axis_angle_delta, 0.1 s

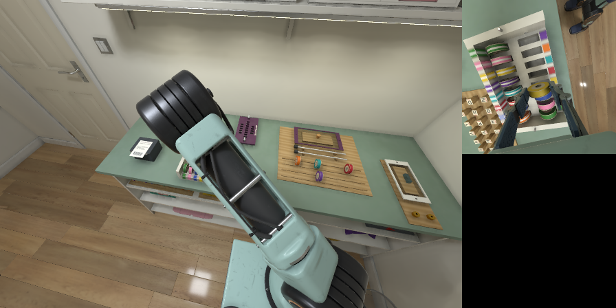R 426 390 891, 10 0 -99, -99 -2 -10, 52. Base. Camera -5 151 1564, 61 13 -78, 20 -98 0

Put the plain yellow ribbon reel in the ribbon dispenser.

position: 0.0 0.0 -1.2; rotation: 0.69 -0.72 -0.11 0.2; gripper: 4.3
base: 0.0 0.0 0.0
